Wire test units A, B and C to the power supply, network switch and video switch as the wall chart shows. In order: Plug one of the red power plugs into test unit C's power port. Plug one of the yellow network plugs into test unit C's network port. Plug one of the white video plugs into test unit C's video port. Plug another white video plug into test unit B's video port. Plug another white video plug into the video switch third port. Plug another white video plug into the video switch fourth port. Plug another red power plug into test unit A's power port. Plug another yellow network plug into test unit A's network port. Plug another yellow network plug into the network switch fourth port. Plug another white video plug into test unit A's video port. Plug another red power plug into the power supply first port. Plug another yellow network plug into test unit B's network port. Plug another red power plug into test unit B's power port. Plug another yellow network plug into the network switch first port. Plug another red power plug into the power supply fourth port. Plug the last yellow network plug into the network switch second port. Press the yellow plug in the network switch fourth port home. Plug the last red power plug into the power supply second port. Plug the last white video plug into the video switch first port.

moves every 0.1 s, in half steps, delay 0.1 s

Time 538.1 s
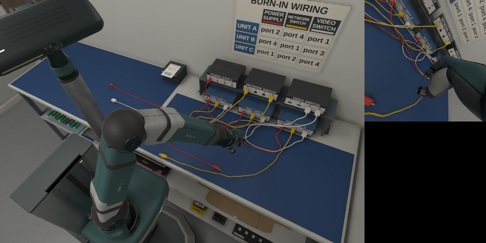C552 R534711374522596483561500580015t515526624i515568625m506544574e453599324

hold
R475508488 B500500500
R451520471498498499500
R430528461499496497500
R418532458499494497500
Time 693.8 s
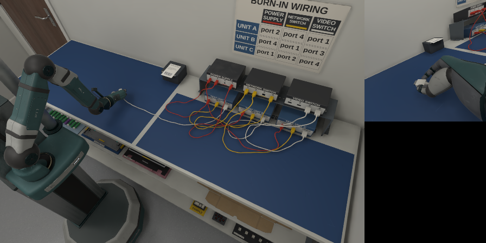C552 R380728493479552583597499525008t515531624i516563625m506545563e352620416

R525446533500502500500
R537422545
R545406556500502500500
R548400559500502500500t502508498i501492498m500500499
R547402556500502500500t502510498i501490498
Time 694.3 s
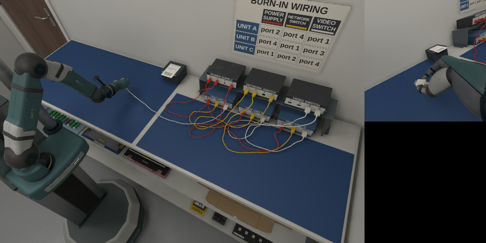C552 R388712503480552583597499524008t515531624i516563625m506545563e349613410

R539420544500502500500t502508498i501492498
R527442532t501509497i502490497
R517468516t500507498i501492498
Ri501493498
hold
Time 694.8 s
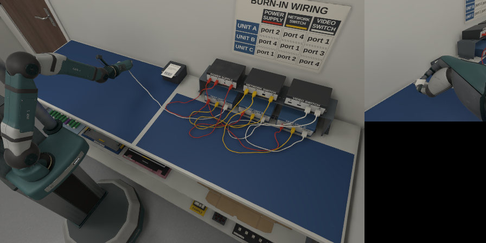C552 R396694514481552583597500522008t516531624i516562625m506545563e348609406

hold
R500500500
R500500500500500500500 B506500500
B516500501
B527500503
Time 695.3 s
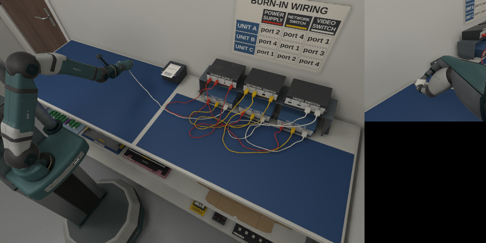C552 R397693514481552583597499522008t516531624i515563625m506545562e349609405

B537500504
B546500505
B553500506
B559501506
B563501506
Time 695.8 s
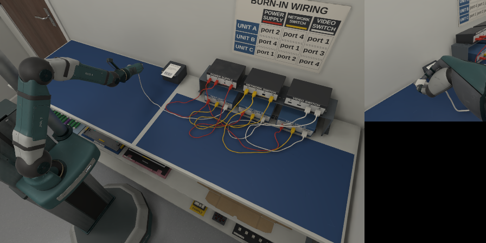C552 R414693503480552583597499523008t516531624i515563625m506545562e367609394

B566500504
B565500504
B563500506
B559501506
B553500505
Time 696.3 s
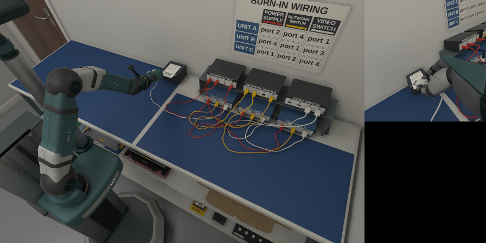C552 R442693487479552583597500525008t516531624i515563625m506545562e396609378

B545500502
B536500502
B526500503
B515500501
B505500503
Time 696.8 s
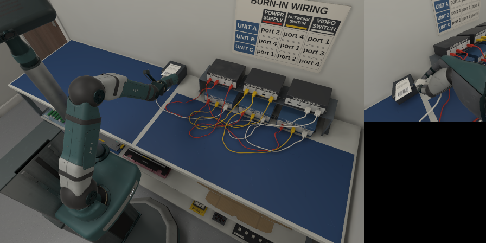C552 R460693477477552582596500527008t516531624i515563625m506545562e416609367

B500500514
B499500531
R498500499 B499500547
R498500499 B500500557
R497498501 B500500560
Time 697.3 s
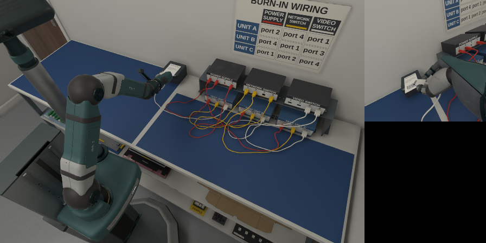C552 R443694485468552579593500537008t516531624i515563625m506545562e411609371

B500500557
B500500548
B500500533
R501500498 B500500515
R503500499
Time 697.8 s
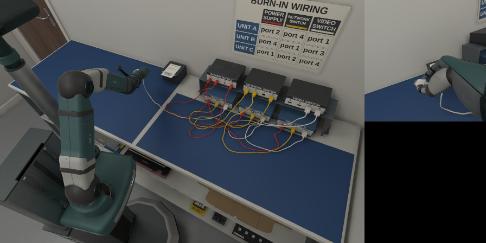C552 R415693493455552573585500552008t516531624i515563625m506545562e404609375

R503500499
hold
hold
R528512486500506500500
R561526473500510500500
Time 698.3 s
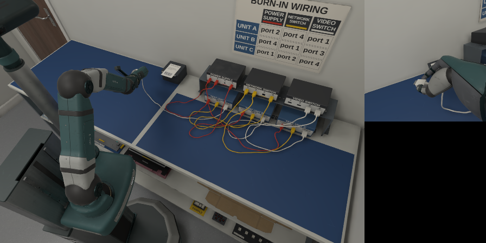C552 R415694493455552573585500553008t516531624i515563625m506545562e404609375

R588536461500516500500
R603544452500520500500
R612546448500522500500i501492498
R615544445500522500500t501509498i501490497
R610534436500522500500t501511497i502489497
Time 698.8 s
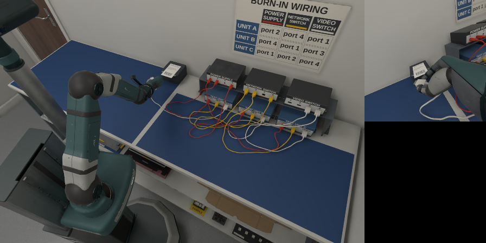C552 R439704483467552579592500539008t516531624i515563625m506545562e413611375

R609520424500522500500t501513496i502487496
R603504413500524500500t501514495i502486495
R599494407500524500500t501516495i502484494
R597488403500524500500
R595486402498524499500
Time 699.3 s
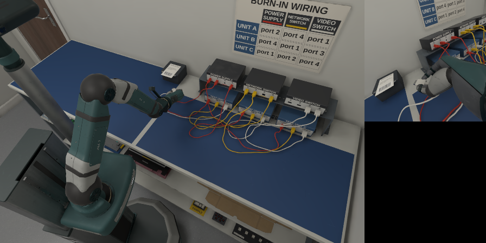C552 R467708462484552584598500518007t516532624i515562625m506545562e423610369

R595486402498524499500
R595486402500526500500
R595484402500526500500
R596486401500526500500
R596486401501526498500
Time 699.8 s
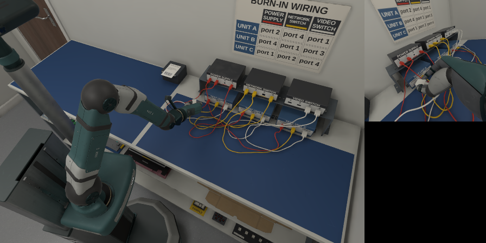C552 R493704436504552585600500495007t516532624i515562625m506545562e429605357

R596486401498526499500
R596484401498526499500
R596484401500526500500
R596484401500526500500
R596486401500524500500
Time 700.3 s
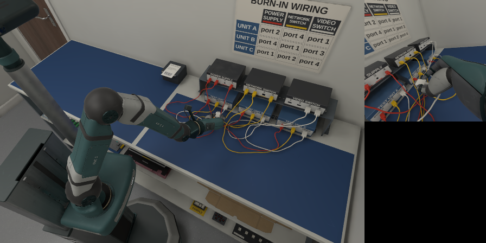C552 R519701410525552582596500471007t516532624i515562625m506545562e435604347

R596484401500524500500
R596484401500524500500
R596486401498522499500
R596486401499522497500
R594484400501522498500
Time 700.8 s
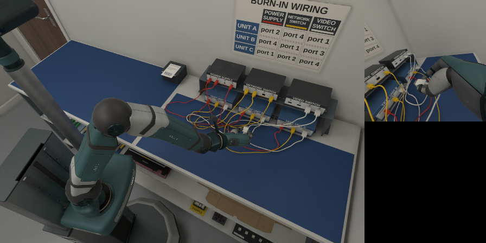C552 R545697384542552574587500451007t516532624i515562625m506545562e442606339

R590486404500520500500
R573488421498516499500
R555490442498510499500
R531494466500506500500
Rt501511497i502490497
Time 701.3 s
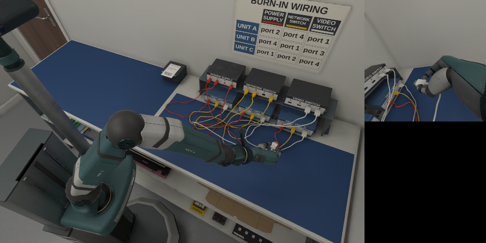C552 R566694363553552567579500438007t516532624i515562625m506545562e450611332

Rt500507499i501494499
hold
Rt500507498
hold
R499498497 B500500505
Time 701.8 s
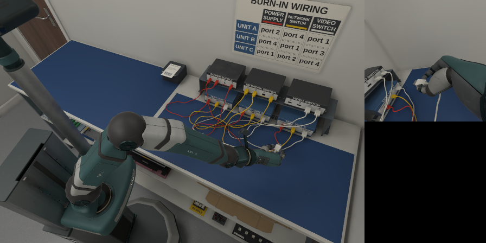C552 R568694361554552566578500437008t516532624i515563626m506545562e450611332

B500500518
R499500502 B500500535
B500500550
R499500502 B500500559
B500500563
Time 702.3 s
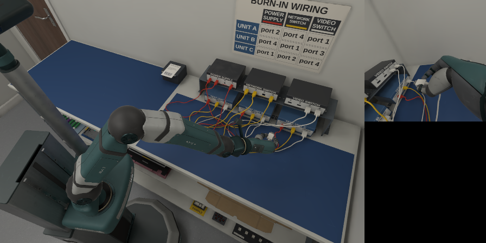C552 R563694379547552571584500445008t516532624i515563626m506545562e449611339

R500500500 B500500560
B500500552
B500500539
R501498498 B500500521
hold
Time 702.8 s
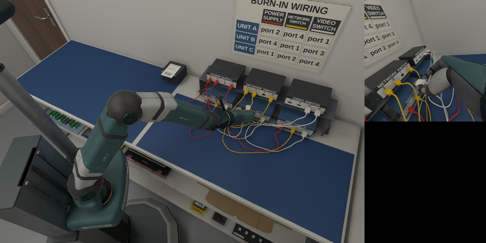C552 R548694417531552580593500464008t516532624i515563626m506545562e445611353

R502500496
hold
hold
hold
R531502494500502500500
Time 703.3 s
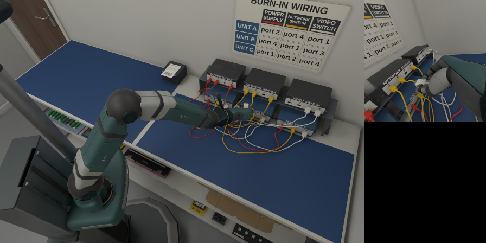C552 R548694417531552580593500464008t516532624i515563626m506545562e445611353

R566504490500506500500
R595508488502508501500
R614508486502510501500t501508498i501490497
R623508481500510500500t501510497i502489496
R623510481500510500500t501511497i502487496
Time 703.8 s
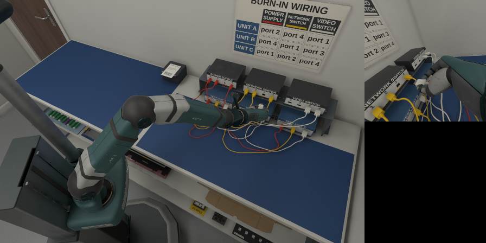C552 R567695415535552578591500459008t516532624i515563626m506545562e455621354

R613510488502508501500t501513496i502486495
R596510497t501515495i502485495
R565512512t501516495i502484495
R535512520
R515506516i503484495
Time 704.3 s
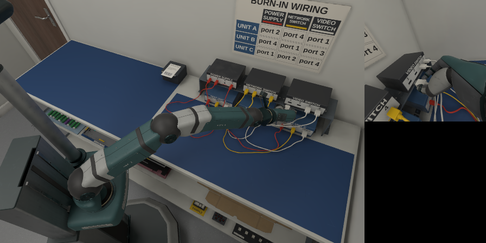C552 R594698415539552576589502454007t516532624i515562625m506545562e469645356

R505502504t501513496i502487495
Rt500508498i501492498
Rt500506498i501493498
hold
R501500503498500499500
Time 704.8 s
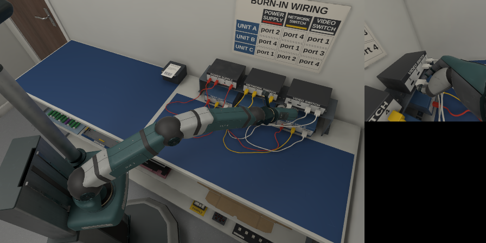C552 R596699417539552576589501454008t516531624i515563625m506545562e471649357

R502498505496498498500i501493498
hold
R501500503
R503500503
R504500506
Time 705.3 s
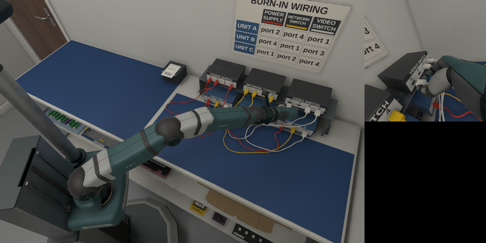C552 R596699418538553576589500455008t516531624i515563625m506545562e471650358

R502498505500500500500
R503500503
R503500503
hold
R498500504t501508498i501492498
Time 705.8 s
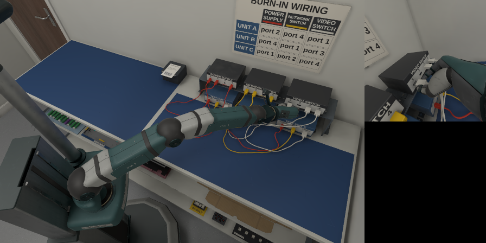C552 R597699419538553576590500455008t516531624i515562625m506545562e471652358

Rt501510498i501491497
R499500502500500500500t502512497i502488496
R501502498t502514496i502486495
R502502496t502515495i503485495
R502500496t501514496i502487496
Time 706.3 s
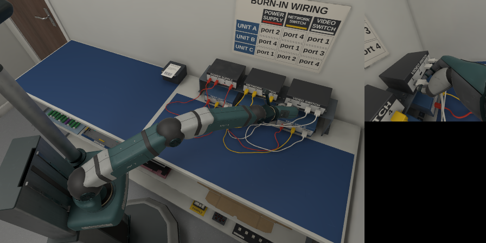C552 R597699419538553576590500455007t516531624i515562625m506545562e471652358

R500500496t501509498i501492498
R499500493498500499500t501506499i501494499
R498500490
R497498492i501493498
R498498495
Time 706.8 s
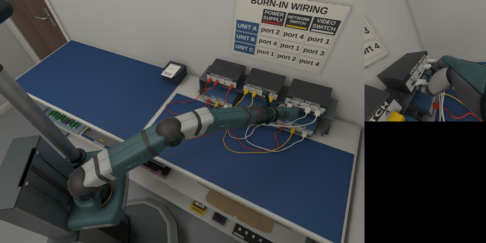C552 R596699417538553576589499455008t516531624i516563626m506545562e471650357

R499500497
R498500499
hold
hold
hold
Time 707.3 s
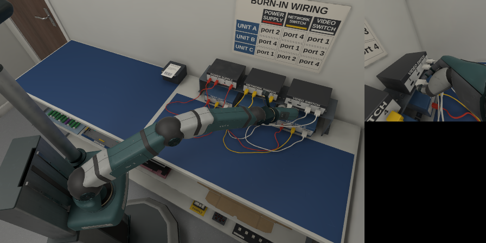C552 R596699417538553576589499455008t516531624i515563625m506545562e471649357

hold
hold
hold
R499500502
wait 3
R499500502502500501500
R498500504
R500500504
R502498505
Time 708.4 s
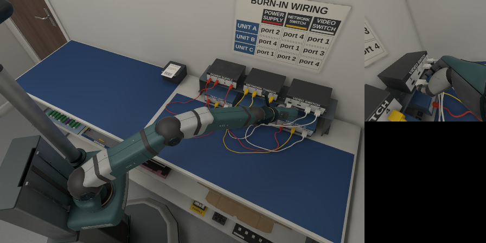C552 R596699418538553576589500455008t516531624i515563625m506545562e471650357

R502498505
R503498503
R503500503t500508498
R503500503
hold
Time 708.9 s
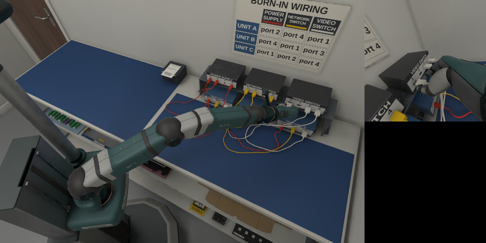C552 R596699419538553576590500456008t516531624i515563625m506545562e471651358

R501500503i501493498
R500502504t501510497i501491497
Rt501512496i502489497
Rt501514495i502487496
R500500500t502515495i503485495
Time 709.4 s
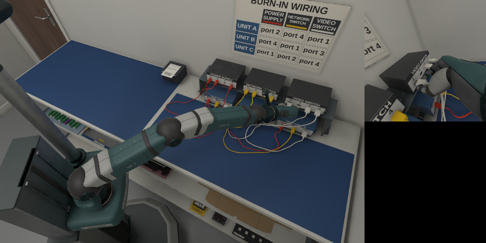C552 R597699419538552576590500456007t516532624i515563625m506545562e471652358

R499500497t502515495i503483495
R500500496t501513496i502486495
Rt501508498i501491498
R498498495t500506499i500493498
R497500492
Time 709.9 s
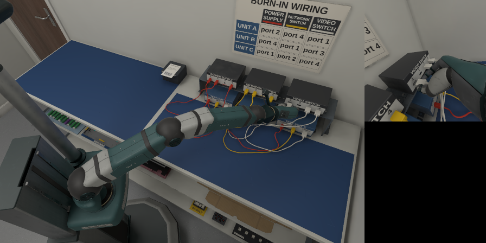C552 R596699418538553576590500455008t516532624i515563625m506545562e471651358

R497500492
R496498494t501507498i501493498
hold
hold
hold
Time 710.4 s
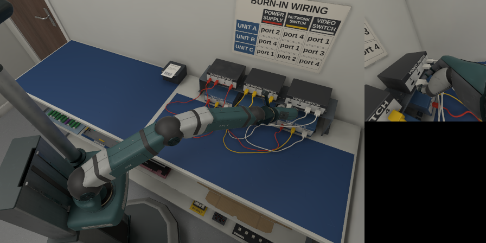C552 R596699417538553576589500455008t516531624i515563625m506545562e470649357

R501500503502500501500
R499500506503500499500
R499502506503500499500
R502502505
R503500503
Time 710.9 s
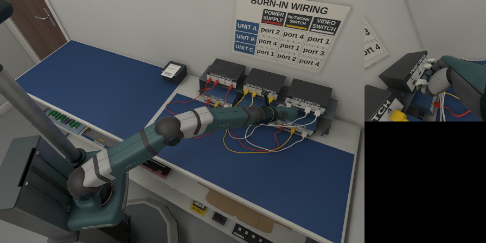C552 R596699418539551577589500455008t516531624i515563625m506545562e471649358

R503500503
R502498505
R502498505
R502500505
R500500504500500500500t500509498i501491498
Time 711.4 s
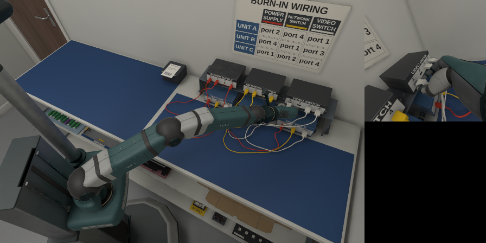C552 R596699419538551577589501455008t516531624i515563625m506545562e471651358

Rt501510497i502490497
Rt501512496i502488496
Rt501513496i502486496
Rt502518494i503482494
R502502505t503525490i505474490m500500501
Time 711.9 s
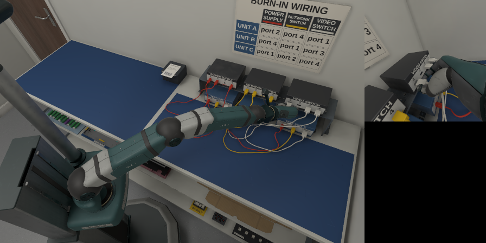C552 R596699419538551577589501455007t516532624i515563625m506545562e471651358

R501502507t503526490i505473489
R502502510t503526489
R503502512500498500500
Rm500501500
R501504512
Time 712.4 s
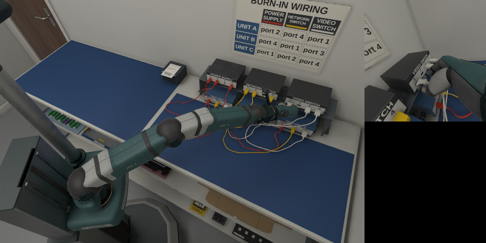C552 R597699420538551577590501455005t515534623i515563625m506545563e471653358

R499502513
R498504514
R498504514
hold
R497504516
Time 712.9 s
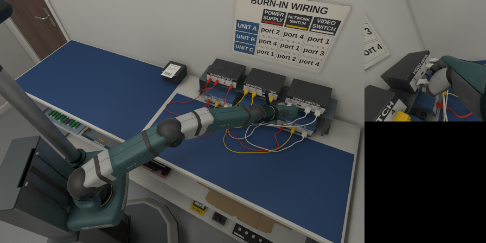C552 R597699420538551577590501456005t515534623i515564626m506545563e471653359

hold
R498504519
R499504522500498500500t504523491i505471488
R500504524
hold
